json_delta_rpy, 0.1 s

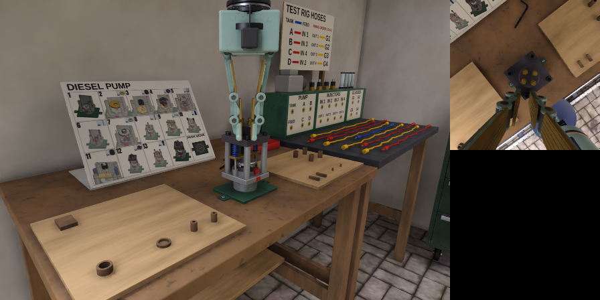R 575 -29 161, -1 -1 -100, -69 -73 1, 20. Camera 141 435 283, 71 -65 -26, -68 -74 1

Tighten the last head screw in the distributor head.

{"arm": {"position": {"x": -5.4, "y": -3.3, "z": 0.2}}}
